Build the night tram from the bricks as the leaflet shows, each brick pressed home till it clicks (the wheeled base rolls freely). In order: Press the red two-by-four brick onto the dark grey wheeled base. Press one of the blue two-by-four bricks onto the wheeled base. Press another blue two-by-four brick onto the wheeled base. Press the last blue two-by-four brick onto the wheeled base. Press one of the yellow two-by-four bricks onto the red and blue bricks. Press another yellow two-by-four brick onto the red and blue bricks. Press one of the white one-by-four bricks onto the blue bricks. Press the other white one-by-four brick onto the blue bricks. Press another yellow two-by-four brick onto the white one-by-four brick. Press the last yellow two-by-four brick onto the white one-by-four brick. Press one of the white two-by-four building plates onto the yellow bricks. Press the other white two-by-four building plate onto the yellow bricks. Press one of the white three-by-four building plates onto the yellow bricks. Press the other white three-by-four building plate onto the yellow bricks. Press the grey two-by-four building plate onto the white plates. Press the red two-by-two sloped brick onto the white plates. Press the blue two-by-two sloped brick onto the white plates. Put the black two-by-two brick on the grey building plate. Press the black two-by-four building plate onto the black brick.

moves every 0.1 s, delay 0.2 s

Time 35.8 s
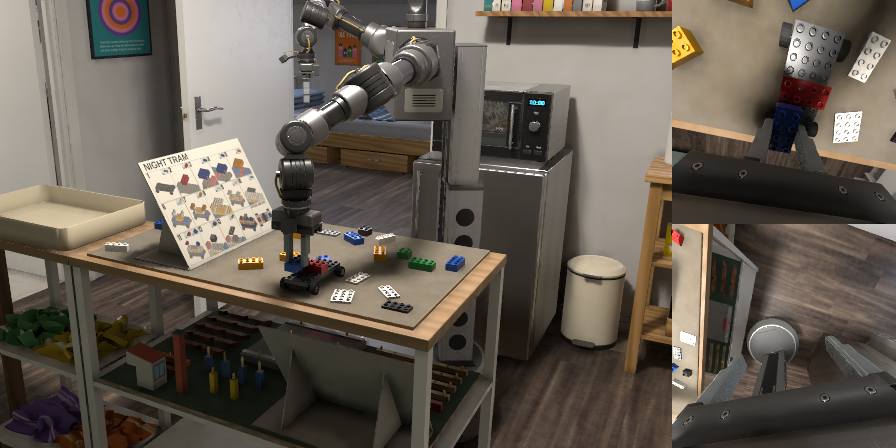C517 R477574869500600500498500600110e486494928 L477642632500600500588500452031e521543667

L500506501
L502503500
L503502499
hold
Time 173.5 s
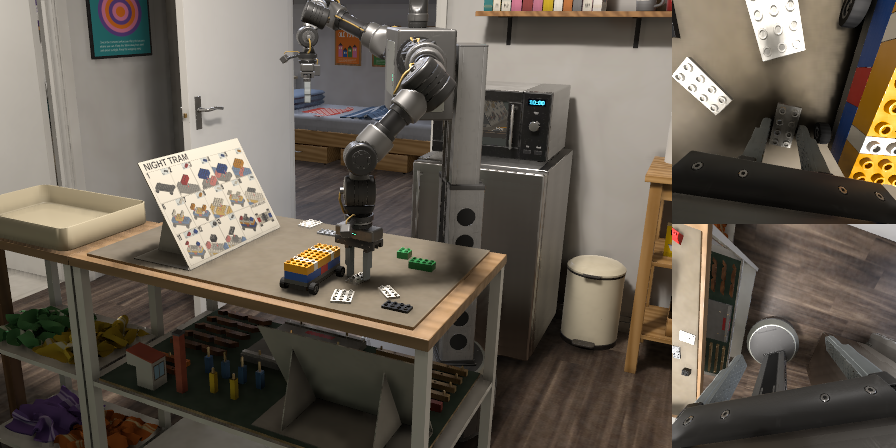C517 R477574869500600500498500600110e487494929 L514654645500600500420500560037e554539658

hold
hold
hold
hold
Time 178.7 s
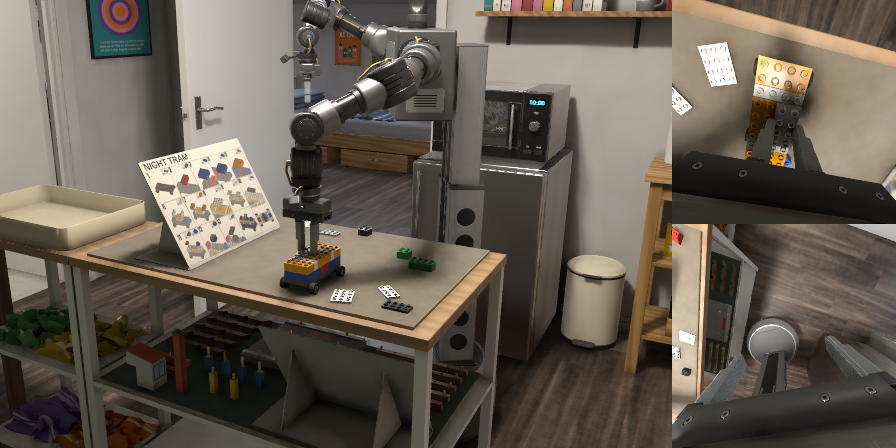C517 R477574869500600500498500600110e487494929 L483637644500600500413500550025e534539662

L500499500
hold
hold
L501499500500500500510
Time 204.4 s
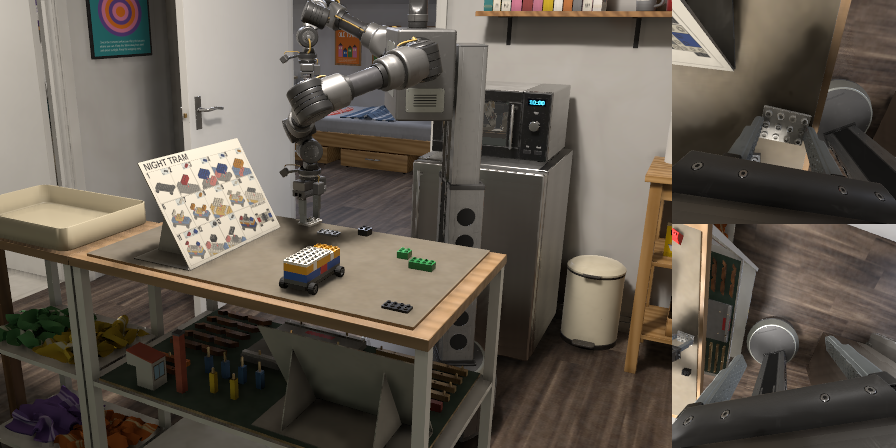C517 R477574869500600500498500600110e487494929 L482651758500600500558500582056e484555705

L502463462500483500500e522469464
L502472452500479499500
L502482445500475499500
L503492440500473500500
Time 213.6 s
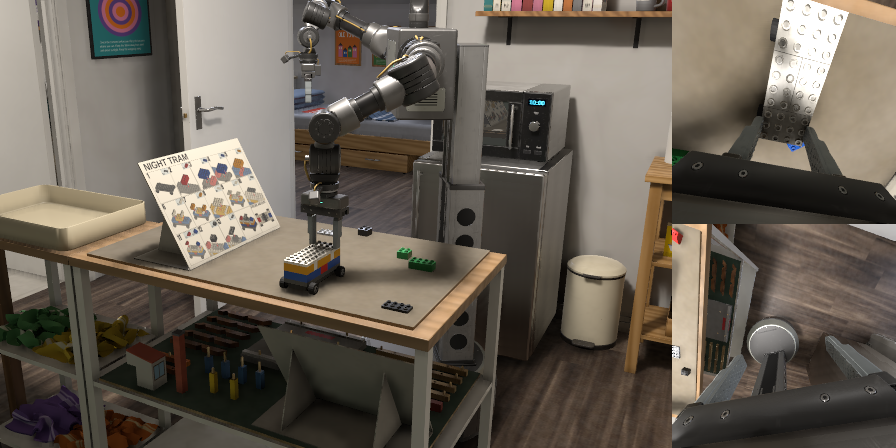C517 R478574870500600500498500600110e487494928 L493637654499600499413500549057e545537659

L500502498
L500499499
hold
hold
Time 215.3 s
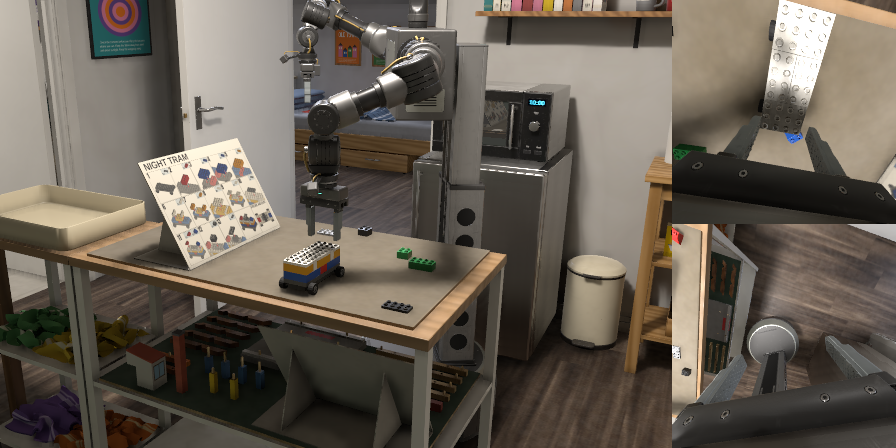C517 R477574869500600500498500600110e487494929 L493632656500600500416500554049e548536658

L501500546500524500500
L500500554500528500500e488498501
L501500560500531500500e482499503
L501500562500532499500e476499504
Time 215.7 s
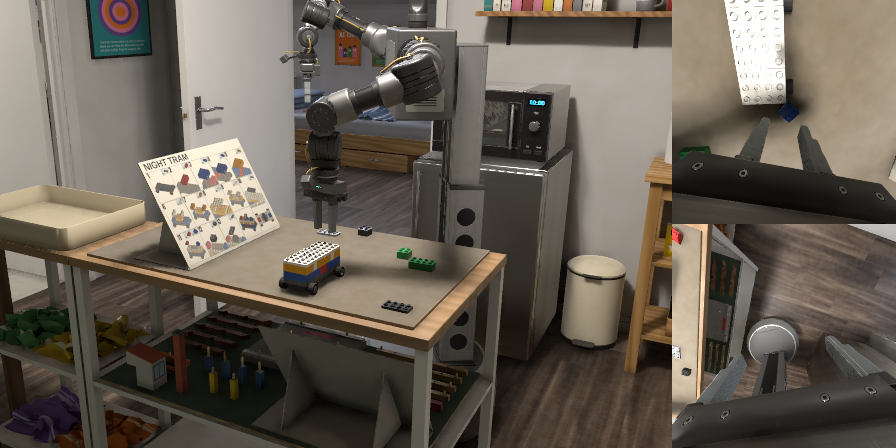C517 R477574869500600500498500600110e487494929 L494632670499600500433500574040e548536658

L502500562501532499500
L501499561501532500500
L501500561501532500500
L501501562500532500500
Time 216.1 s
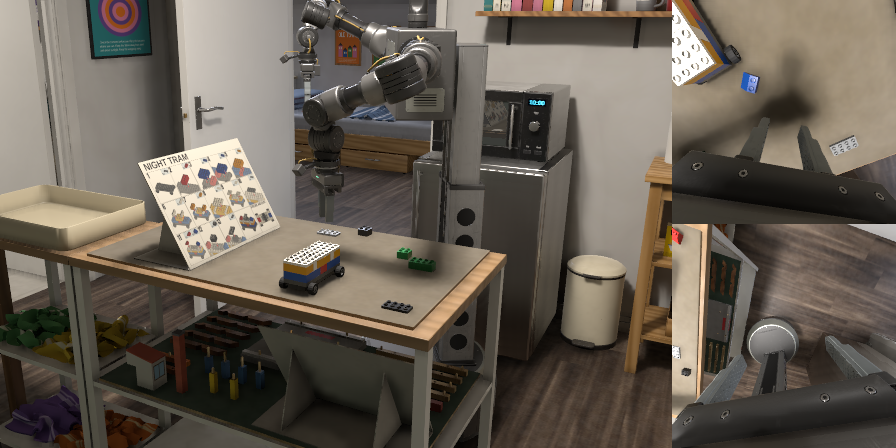C517 R477574869500600500498500600110e487494929 L494631695500600500472500596040e538536660

L501505561500531499500e445507524
L501510558500530499500
L500518549500526500500
L501525541501521500500
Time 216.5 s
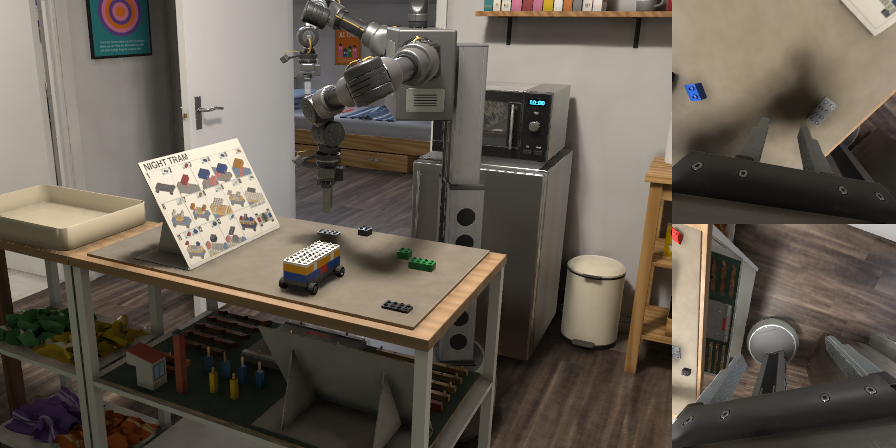C517 R477574869500600500498500600110e487494928 L495633720500600499516501599040e520539668

L501528530501515500500
L501528521501511500500
L501522511500506500500
L501514505
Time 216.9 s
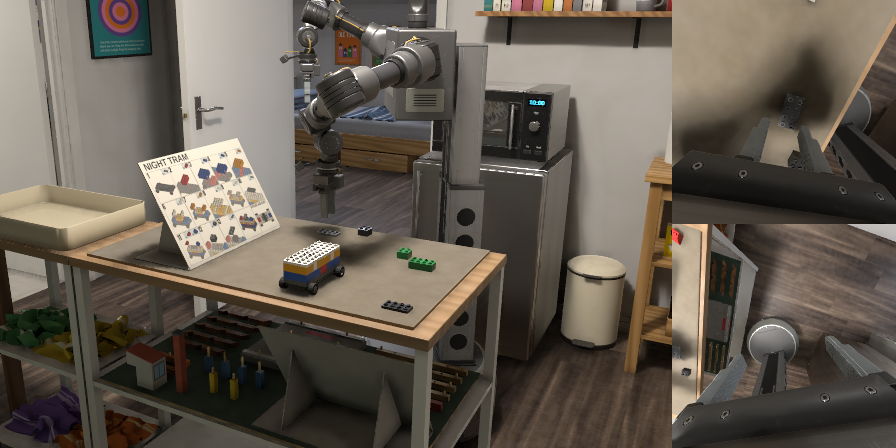C517 R477574869500600500498500600110e487494929 L496643735500600500542500591040e503547680

L500506501
L500502500
hold
hold
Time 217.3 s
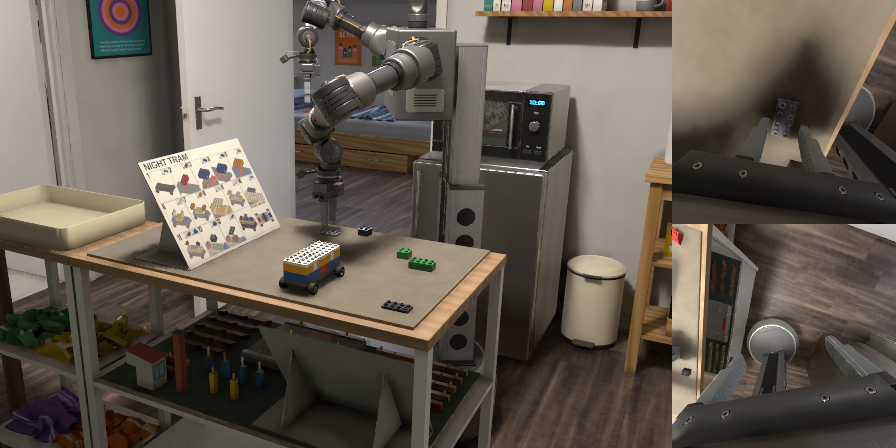C517 R477574869500600500498500600110e487494929 L496648737500600500546500589040e501552683

hold
L500502500
L501506500500501500500
L501510500
L501512499
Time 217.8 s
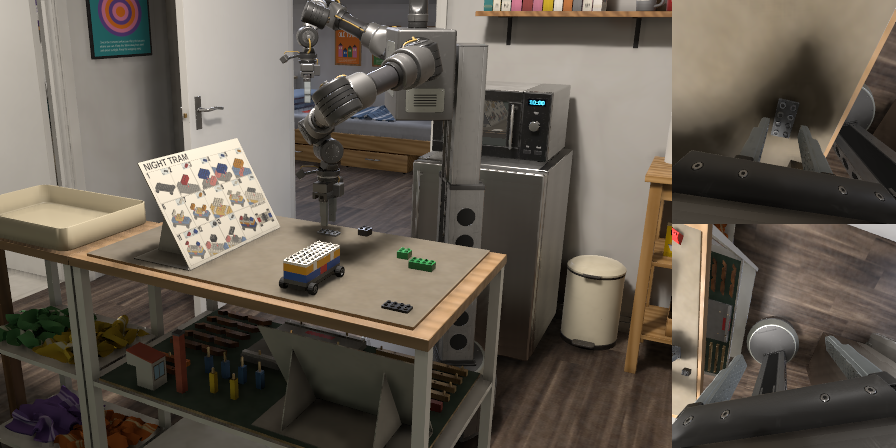C517 R477574869500600500498500600110e487494929 L496648737500600500546500589040e501552683

L500511500
L500509500
L500506501
L500503500
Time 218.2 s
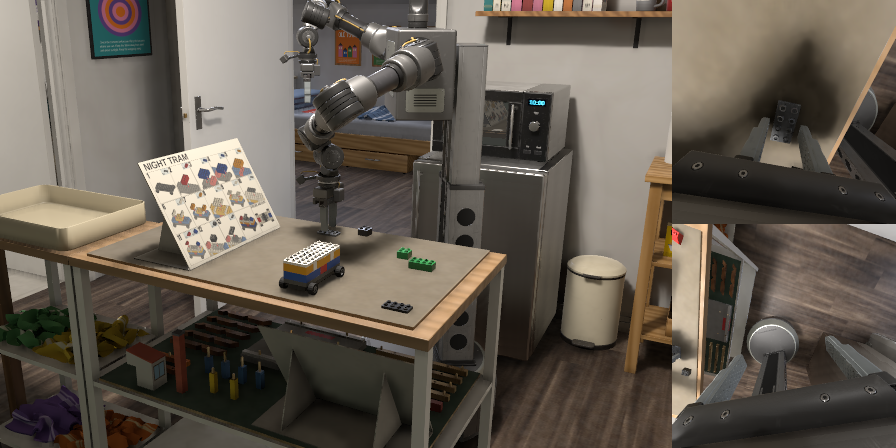C517 R477574869500600500498500600110e487494929 L496653737500600500546500589040e502556683

hold
hold
hold
L500500500500500500474
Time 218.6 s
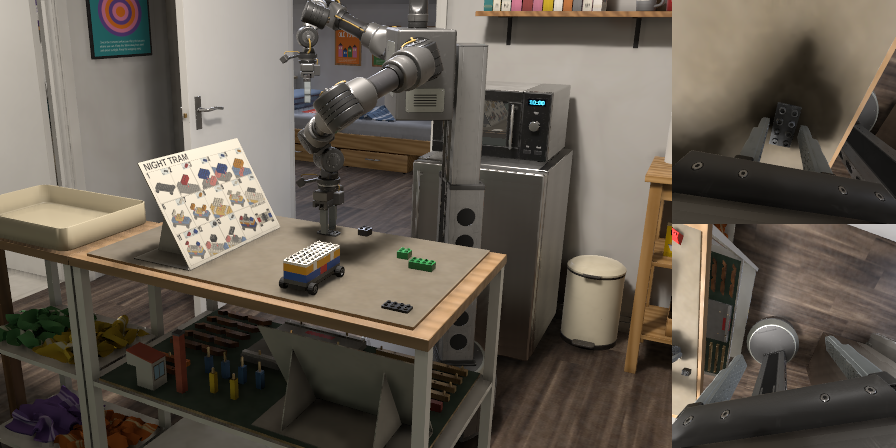C517 R477574869500600500498500600110e487494929 L496654737500600500546500589040e502556683

hold
hold
hold
hold
hold
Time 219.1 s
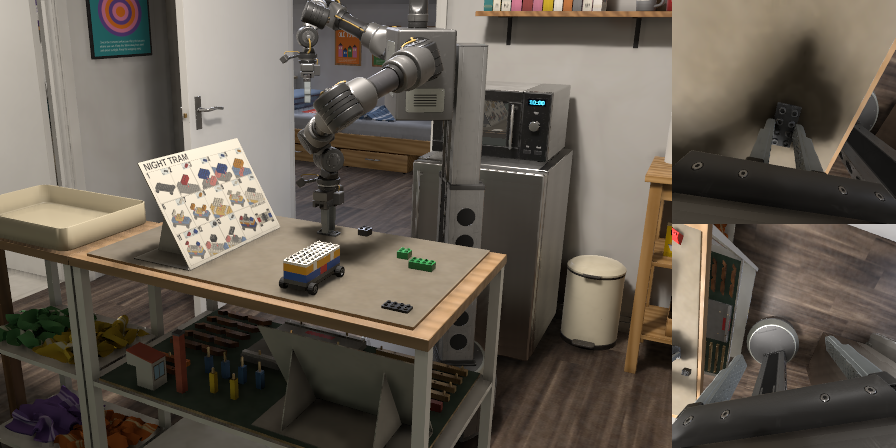C517 R477574869500600500498500600110e487494929 L496654737500600500546500589025e502556683

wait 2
L500495499
L500488497500498500500e500489496
L499476490500495500500e505479488
L499465481500491500500e514472481
L498457469500486500500e526466473
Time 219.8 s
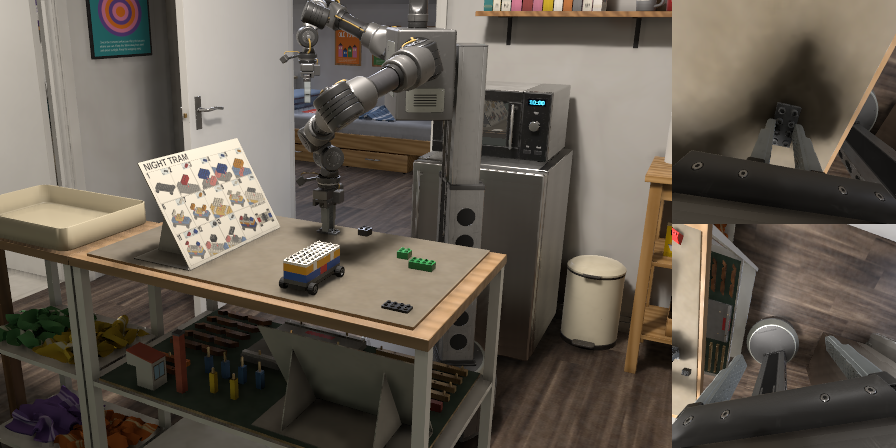C517 R477574869500600500498500600110e487494929 L496651736500600500545500589025e503552681

L497456458500481500500
L496465447500476500500
L495475438500472499500
L494487434500470499500
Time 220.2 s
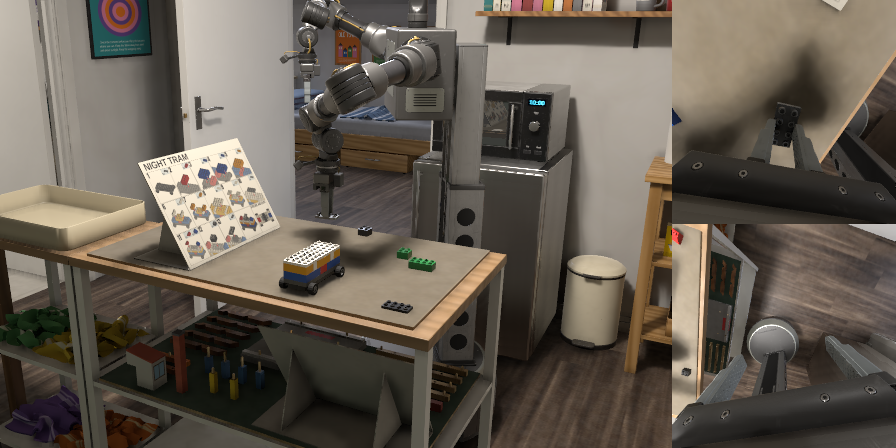C517 R477574869500600500498500600110e487494929 L495637725499600500529500596025e512542673

L494495432500469500500
L493499432499470500500
L494500431499469500500
L494500431499469500500
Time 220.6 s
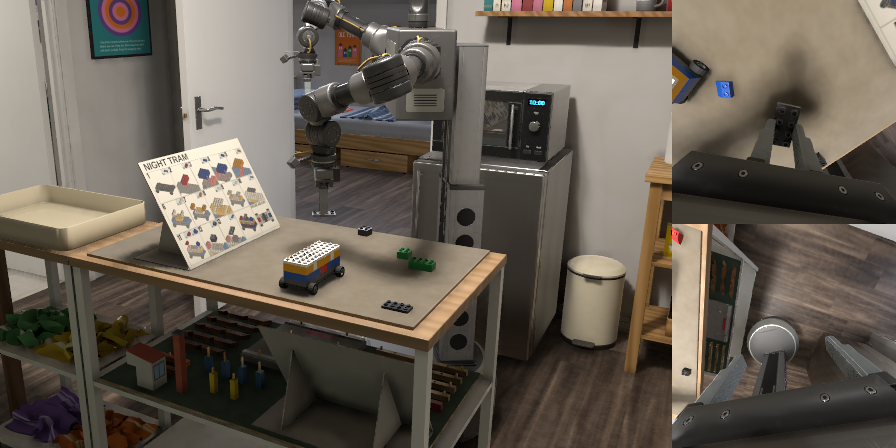C517 R477574869500600500498500600110e487494929 L492630700500600501488499599025e533536662

L494500433499469500500
L494500433499470500500
L494500435499471500500e499497500
L495500442499474500500
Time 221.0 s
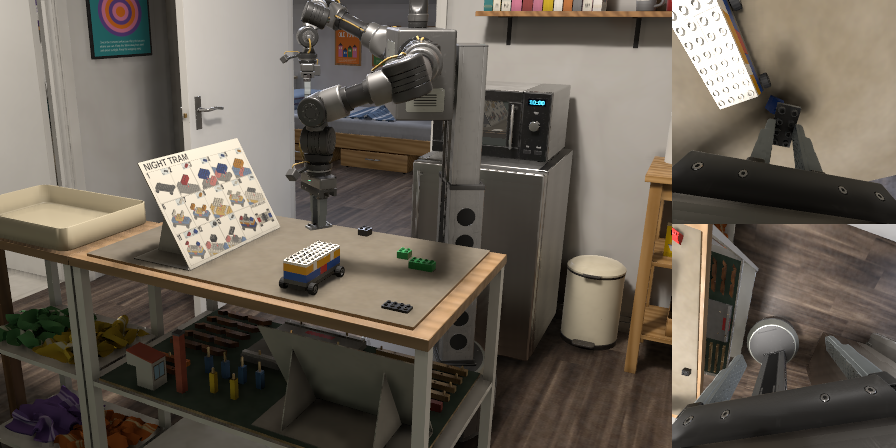C517 R477574869500600500498500600110e487494929 L489630672500600501448500585025e543536659

L494500452499478501500
L496502464499483500500
L497503474499488500500
L498504485499493500500
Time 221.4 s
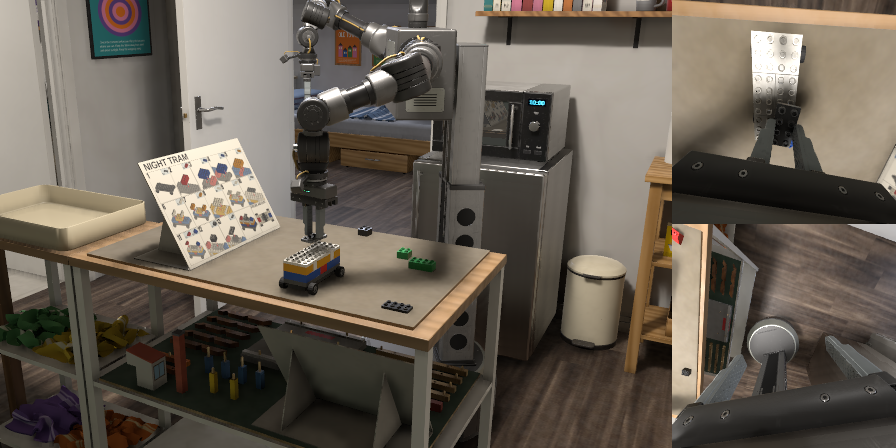C517 R477574869500600500498500600110e487494929 L487630648500600501420499560025e541535660

L499505493
L499505498500499500500
L500504500
hold
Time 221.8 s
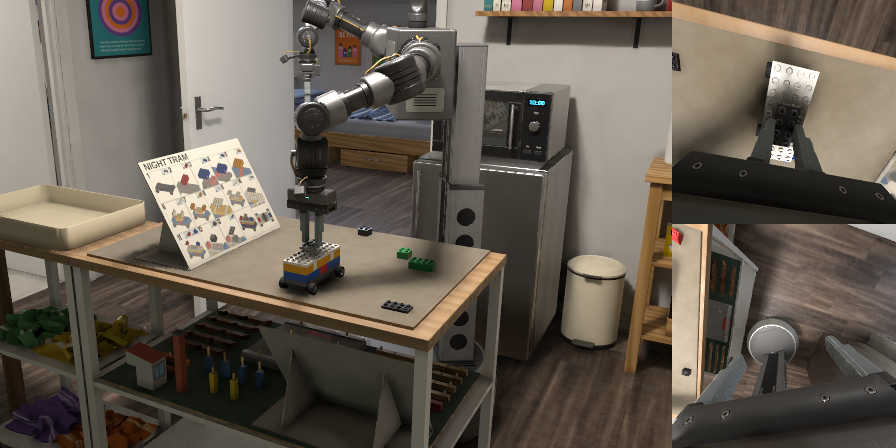C517 R477574869500600500498500600110e487494929 L486631641500600500414500550025e538536661

hold
hold
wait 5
L500502501
L500504501
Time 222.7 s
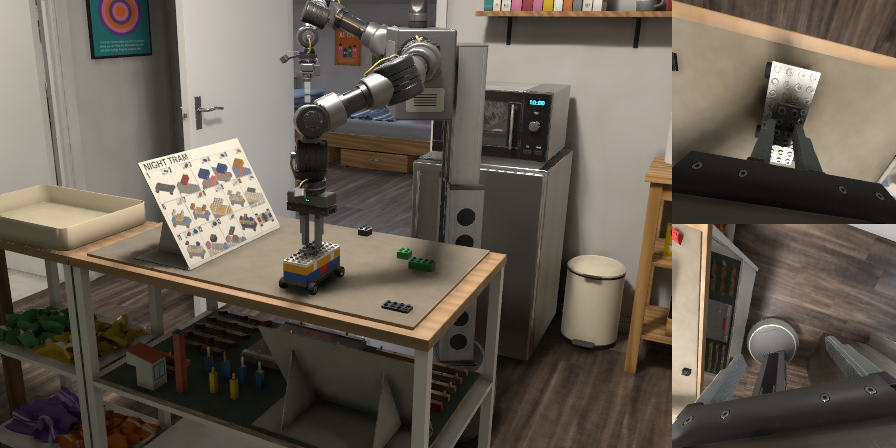C517 R477574869500600500498500600110e487494929 L486632641500600500413500550025e537537661

L500505501
L500504500
L502502499
L503501499
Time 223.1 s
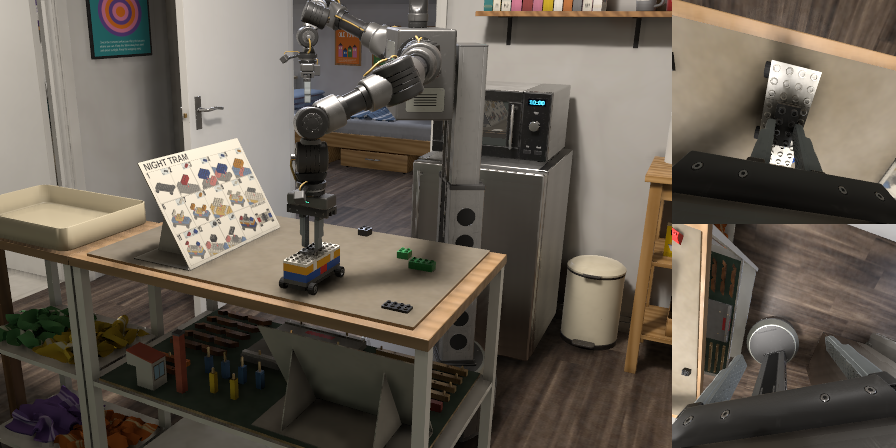C517 R477574869500600500498500600110e487494929 L486634641500600501413500550025e537537661

hold
L501502500
L500504500
L499507500
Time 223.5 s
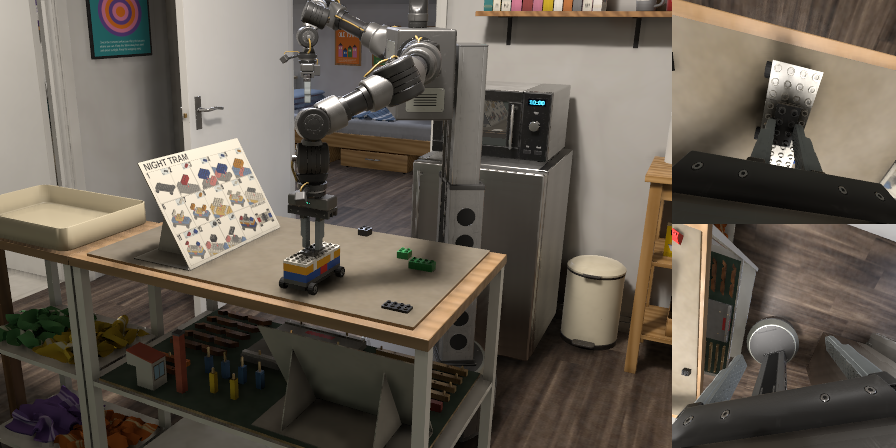C517 R477574869500600500498500600110e487494929 L486634641499600501413499550025e537537661

L499510500
L499513500
hold
L499509499
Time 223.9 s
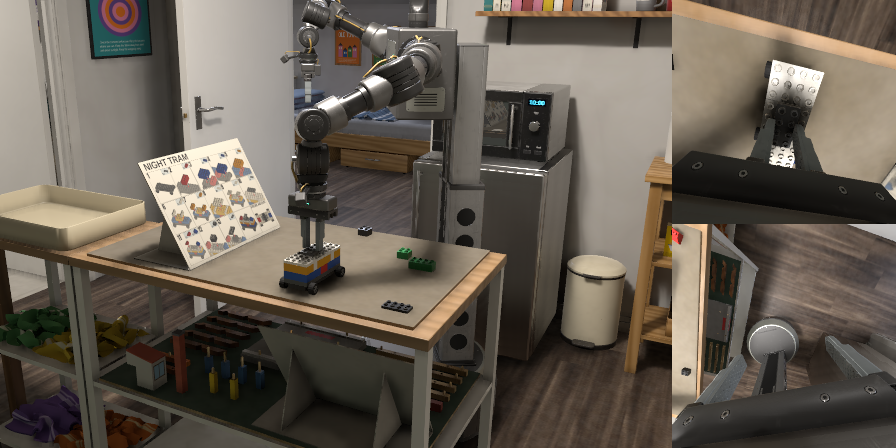C517 R478574870500600500498500600110e487494928 L486635641500600500413500550025e537538661

L499503499
L499499499
L499498499
hold
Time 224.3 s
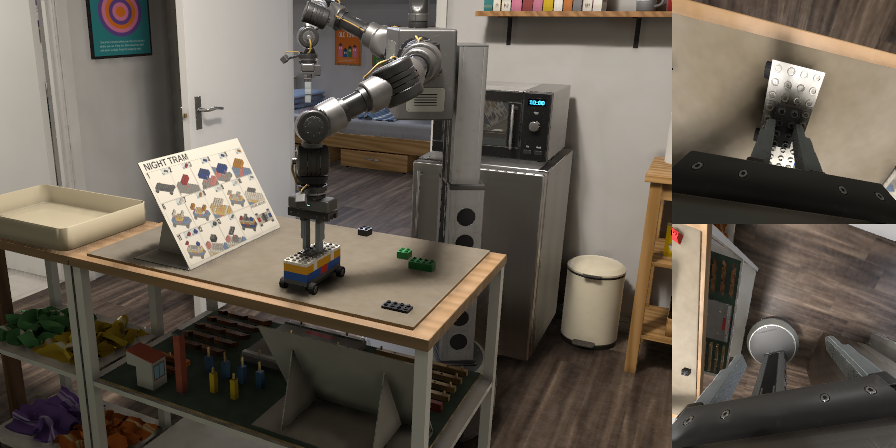C517 R477574869500600500498500600110e486494928 L486636641500600500413500550025e537538661

hold
hold
hold
hold
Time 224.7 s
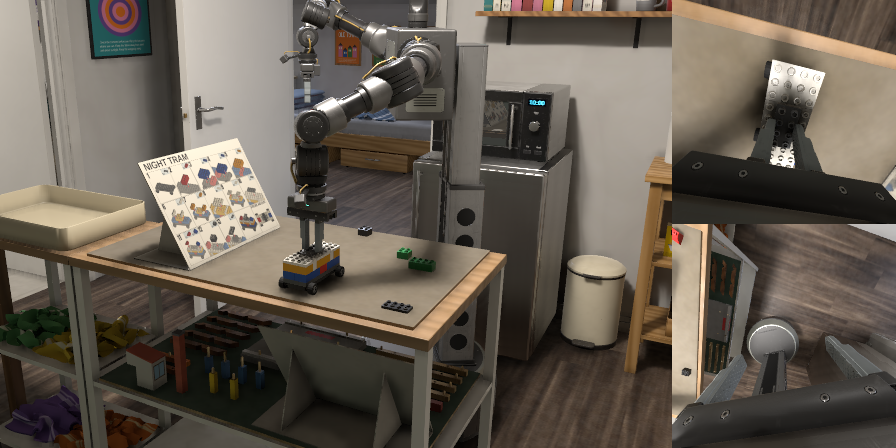C517 R477574869500600500498500600110e487494929 L486635641500600500413500550025e537538661

L500499500499500500510
L501499500499500500507
L501498501500500500500
hold
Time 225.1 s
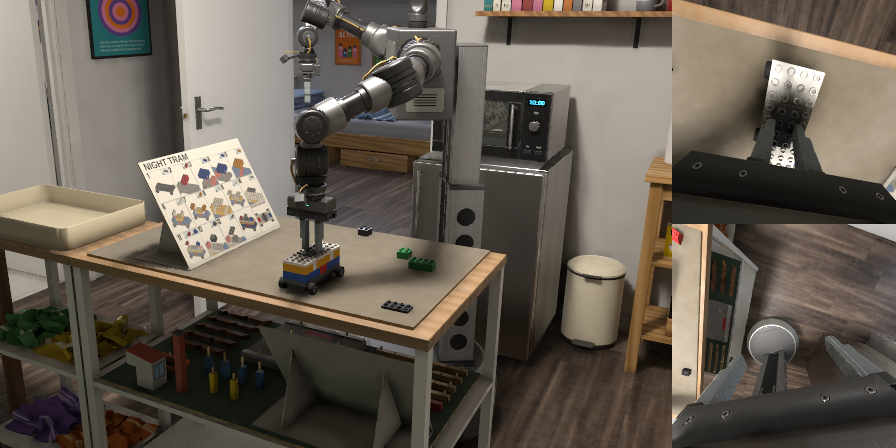C517 R477574869500600500498500600110e487494929 L486635641500600500413500550025e537538661

hold
L499496500
L499491500
L500484500
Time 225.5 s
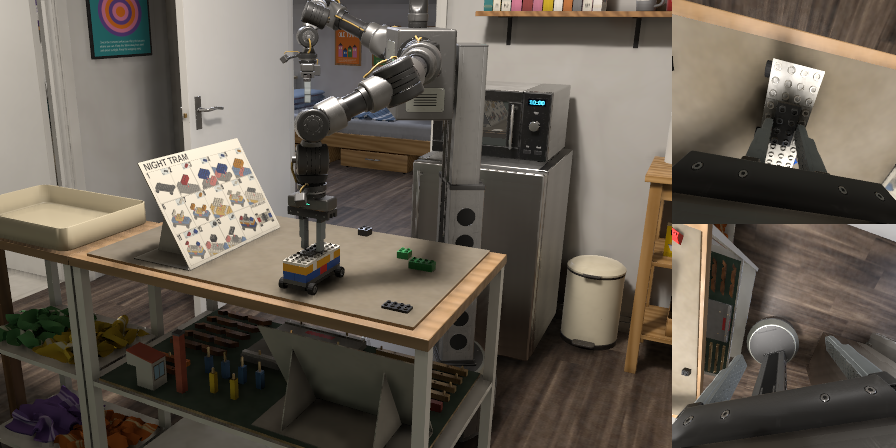C517 R477574869500600500498500600110e487494929 L486635641500600500413500550032e537538661

L500480501500501500500
L499483507500504501500
L497488516500509502500
L494493532500516504500
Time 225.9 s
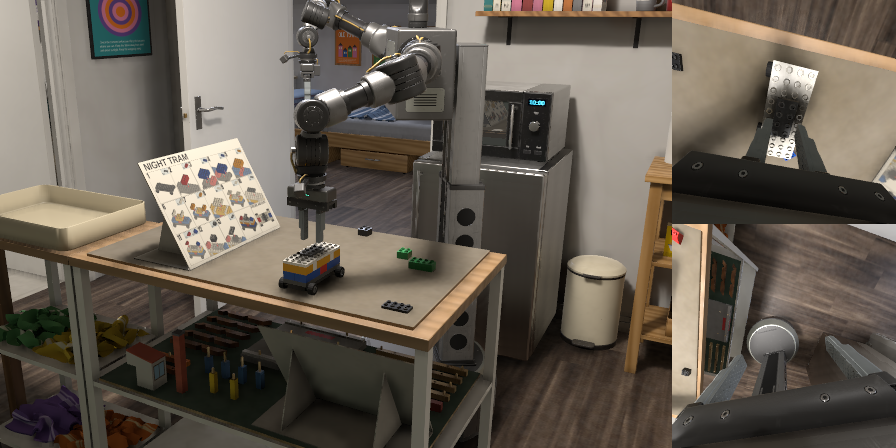C517 R477574869500600500498500600110e487494928 L486628641500600500414500551032e539536660

L492494547500522505500
L492493560501524505500
L493491568502523505500
L494489571503521505500
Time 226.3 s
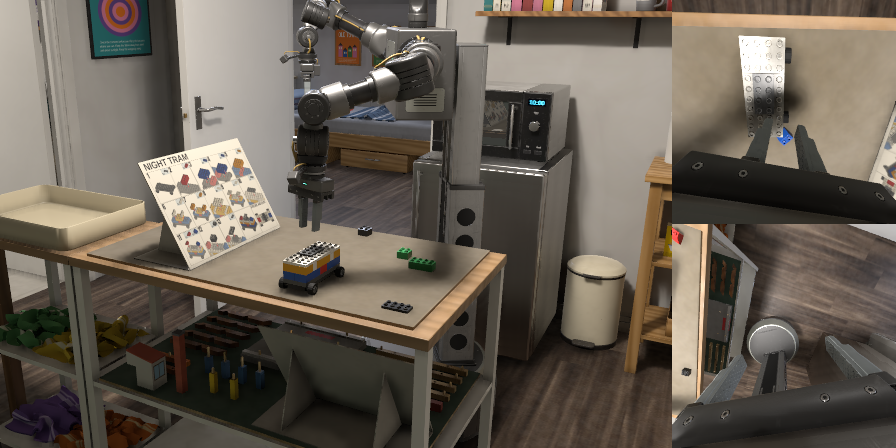C517 R477574869500600500498500600110e487494928 L484625656494600501429495570032e544535659

Re500501500 L496487570504519504500e493495501
L497484569504519502500
L498481569503519501500
L499480569502521499500
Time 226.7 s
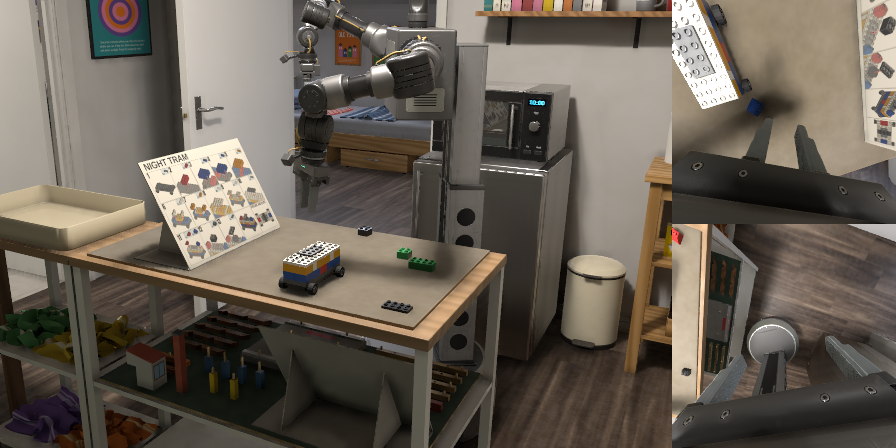C517 R477574869500600500498500600110e487494929 L482620687489599507455489589032e542533659

L501479567500522497500
Re500500499 L502481562498523496500e449484518
L503485555495523496500e445475523
L503489544494522496500e446472529
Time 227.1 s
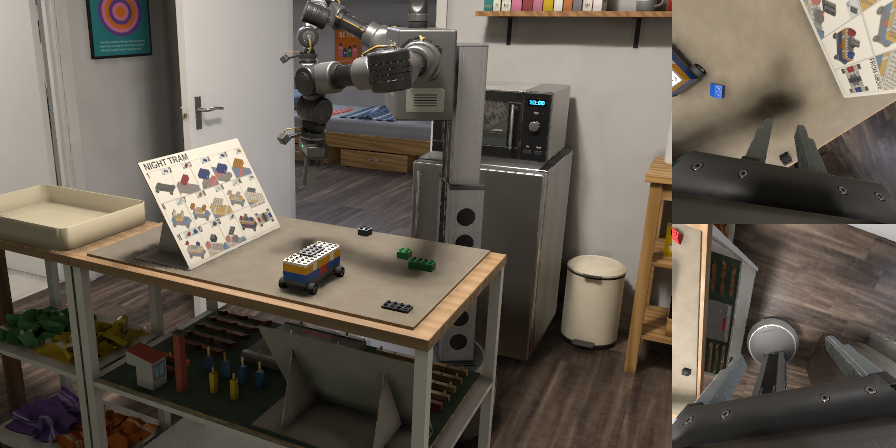C517 R477574869500600500498500600110e487494929 L482613710493599510479489597032e532531662

L503493532493518497500e454476529
L502496521495513498500e469482521
L501499513497508499500e480488515
L501500506499504499500
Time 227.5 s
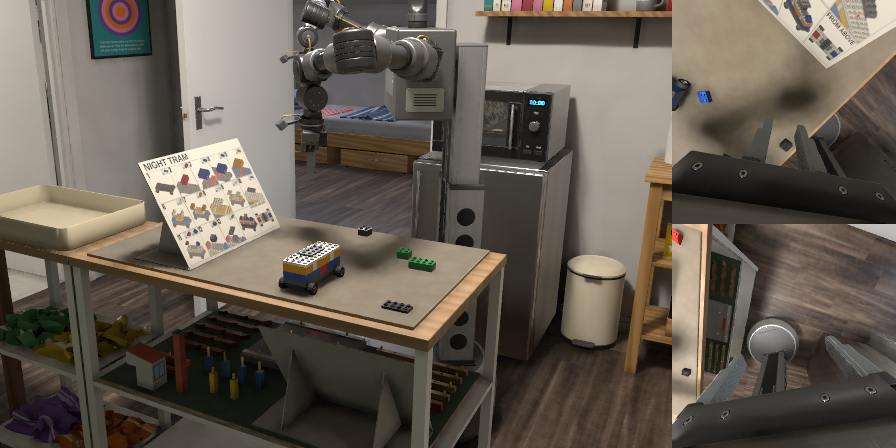C517 R477574870500600500498500600110e487494928 L484608727499600501509499600032e509520675

hold
hold
hold
hold
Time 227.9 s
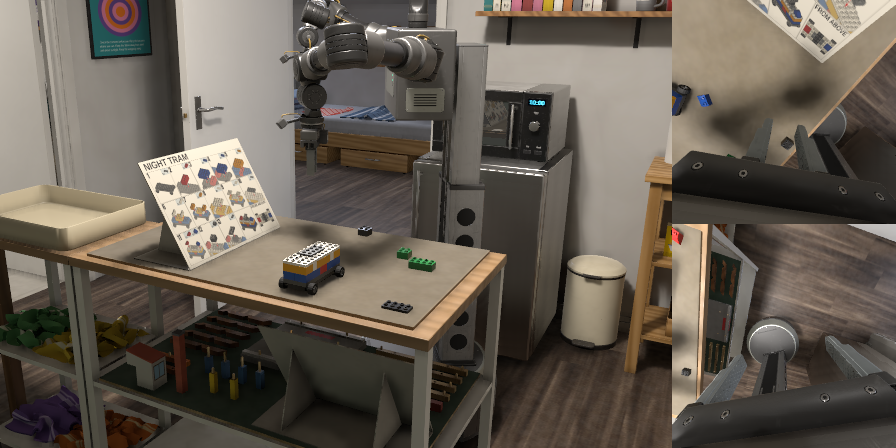C517 R477574869500600500498500600110e487494929 L484609729500600500512500599032e506518677

B500500496
B500500487
B500500472
R500500502 L499499501 B500500457
L499499503 B500500445
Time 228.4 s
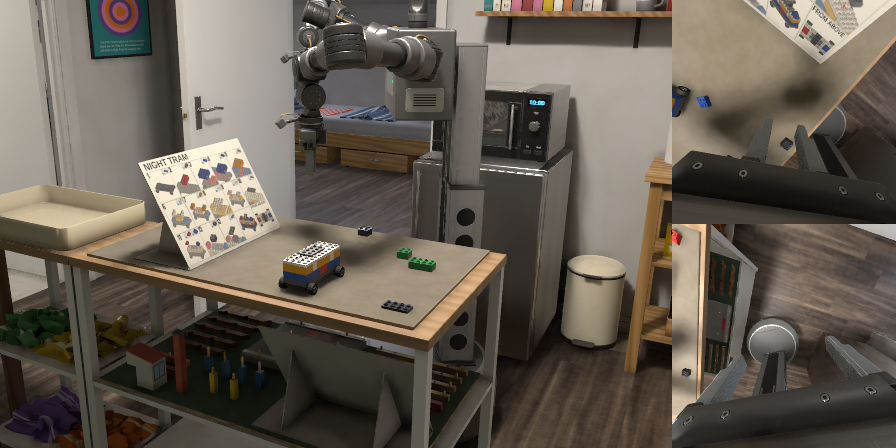C517 R478574870500600500500500600110e488494930 L483609730500600500513500599032e504518678

B500500437
R501500502 B500500431
L500500500500501500500 B500500427
B500500426
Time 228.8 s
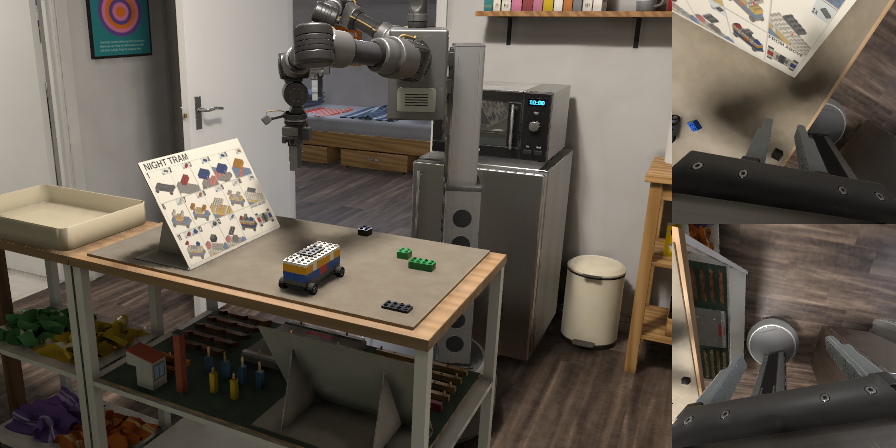C517 R487574886500600500515500599110e507494943 L470608746500600500528500596032e484518691

B500500429
B500500437
B500500445
B500500456
